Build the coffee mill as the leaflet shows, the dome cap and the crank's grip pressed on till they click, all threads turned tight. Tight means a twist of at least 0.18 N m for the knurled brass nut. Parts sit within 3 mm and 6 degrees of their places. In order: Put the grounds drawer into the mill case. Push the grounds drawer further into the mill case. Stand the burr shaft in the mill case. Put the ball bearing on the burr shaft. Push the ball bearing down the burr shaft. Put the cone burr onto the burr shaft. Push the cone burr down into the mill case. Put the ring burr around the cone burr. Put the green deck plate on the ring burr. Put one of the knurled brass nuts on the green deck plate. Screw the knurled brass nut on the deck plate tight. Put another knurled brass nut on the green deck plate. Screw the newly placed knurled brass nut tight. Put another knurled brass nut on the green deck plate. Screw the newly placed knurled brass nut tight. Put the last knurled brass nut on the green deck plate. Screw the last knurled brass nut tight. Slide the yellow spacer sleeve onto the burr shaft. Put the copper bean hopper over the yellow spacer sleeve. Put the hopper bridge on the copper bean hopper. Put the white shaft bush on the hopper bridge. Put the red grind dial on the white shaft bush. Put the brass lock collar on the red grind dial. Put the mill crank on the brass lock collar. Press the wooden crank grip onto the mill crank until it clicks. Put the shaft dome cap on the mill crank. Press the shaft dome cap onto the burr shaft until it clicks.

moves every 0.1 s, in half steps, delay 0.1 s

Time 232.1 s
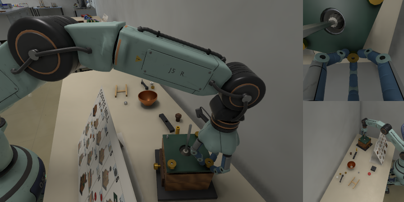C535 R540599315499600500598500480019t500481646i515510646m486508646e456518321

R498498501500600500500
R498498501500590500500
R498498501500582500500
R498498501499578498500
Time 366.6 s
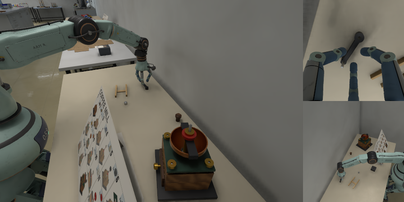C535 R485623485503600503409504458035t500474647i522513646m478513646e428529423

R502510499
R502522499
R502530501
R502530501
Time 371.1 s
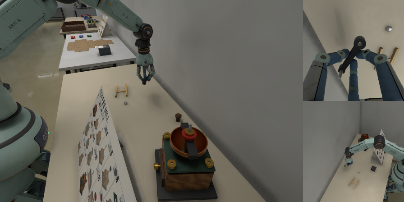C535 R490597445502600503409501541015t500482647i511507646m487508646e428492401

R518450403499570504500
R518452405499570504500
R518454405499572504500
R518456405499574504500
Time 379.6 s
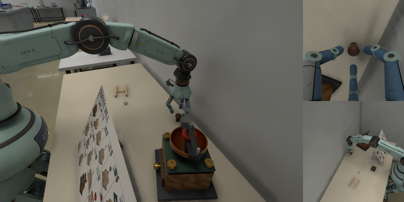C535 R532618398499600500599501511049t500468646i528516646m472516646e453525379

R501536498
R501538498
R502526499t500505500i496498500m504498500
R500518500
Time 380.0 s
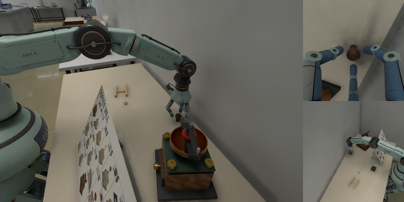C535 R532624397499600500599501511049t500468646i528516646m472516646e454529379

Rt500505500i496498500
Rt500505500i496498500m504498500
Rt500505500i496498500
Rt500505500i496498500m504498500
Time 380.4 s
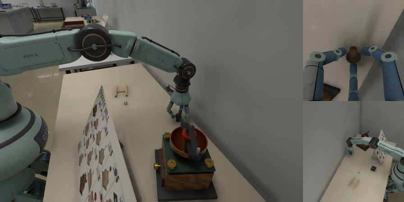C535 R532626397499600500599501511037t500475646i523513646m477513646e454530379

Rt500505500i496498500m504498500
Rt500505500i496498500
Rt500499500i499499500m504498500
Rt500503498i496497498m504497498
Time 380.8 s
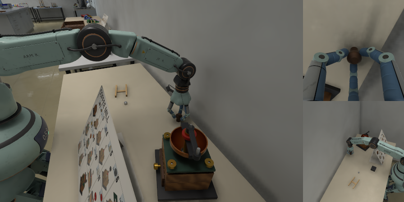C535 R532626397500600500599501511029t500480647i520512647m479512647e454530379

Rt500507496i490494495m509494495
R499498498t500512495i486492493m513493493
R497478497i487493494m512493494
R495454491500498500500t500510496
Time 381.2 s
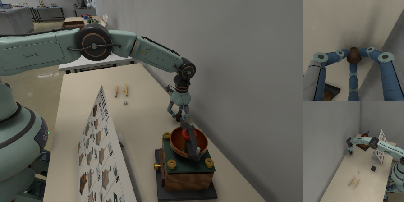C535 R532625397499600500599501511026t500480646i519511646m481511646e454530379

R490430474i487493494
R485418454
R483410442500498500500
R482414437
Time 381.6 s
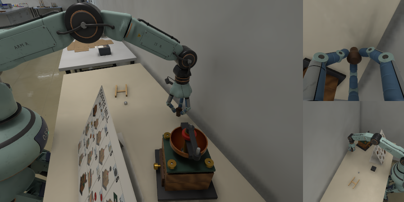C535 R530612392500600500599500512026t500481646i519511646m481511646e451515376

R482416430501498502500
R483420426501496502500
R487424425
R488426422501498502500
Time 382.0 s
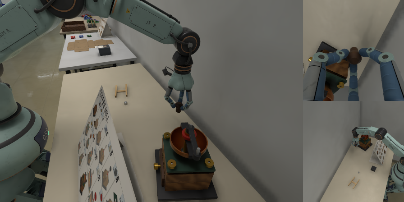C535 R526592375500600501599500514026t500481646i519511646m481511646e446499368

R487426418501496502500
R487430418
R491434417500498500500
R492434413500496500500
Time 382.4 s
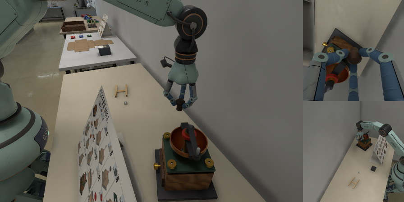C535 R523576357500600501599500516026t500481646i519511646m481511646e441489359

R493438410
R494440408500498500500
R496442406500498500500
R498450405501496502500
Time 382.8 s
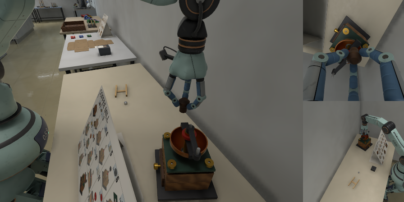C535 R522562337500600502598500519026t500481646i519511646m481511646e437485351

R503460401
R509468400500498500500
R513486407
R516504418500498500500
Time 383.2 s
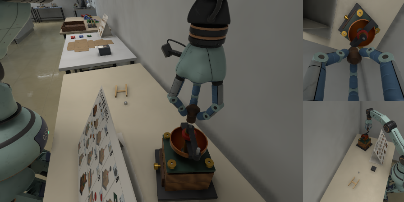C535 R523554316500600503598500521026t500481646i519511646m481511646e439489340

R516518446
R513524471
R507516490
hold
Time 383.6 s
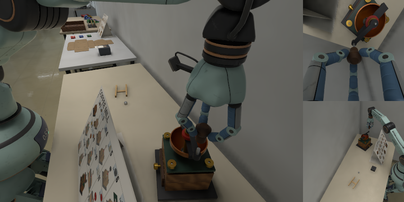C535 R526557306499600503598500521026t500481646i519511646m481511646e444500332

hold
hold
R501516502
R501532502502500499500
R500534500
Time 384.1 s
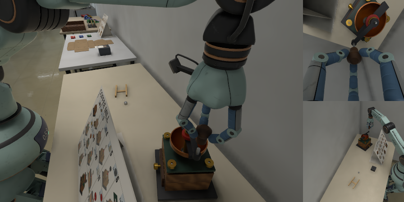C535 R526559306499600503598500521026t500481646i519511646m481511646e444500332

R500526500
R499522502
R501520502
R500520500
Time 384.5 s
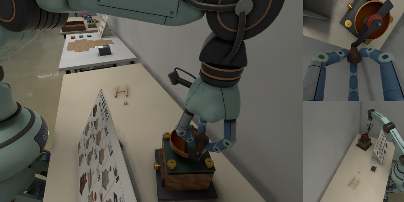C535 R526565306500600504598500521026t500481646i519511646m481511646e444500332

R500518500
R500512500
R500504500
hold
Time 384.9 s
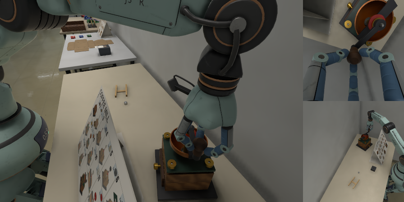C535 R526569306500600504598500521026t500481646i519511646m481511646e444500333

hold
Rt500519490i474486484m524486485
R500500500t500532479i461478466m538478468
R500506500t500539471i455474453m544475455
R500512500
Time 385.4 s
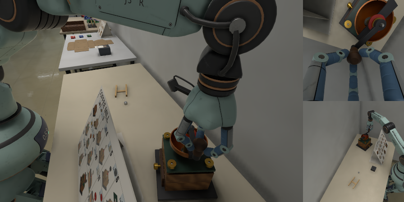C535 R526569306500600504598500521025t500481645i518511646m481511645e444500333

R500514500t500537472i456474454m544475455
R501516502502500499500
R501516502
hold
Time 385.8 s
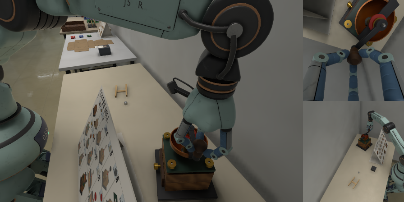C535 R525570306500600504598499521024t500482645i517511645m481510645e444500332

hold
R501502504t500533477i460476463m541477463
R501494504t500528482i464479471m537480471
R501486502t500523487i470482479m532484479
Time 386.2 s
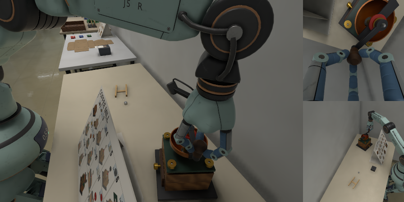C535 R525570306500600505598499521024t500482645i517511645m481510645e444500332

R500484500t500518491i476485485m525487485
R500488500t500515493i478487487m522488488
R500494500t500514494i479488488m520489489
Rt500513494i480489489m519491490
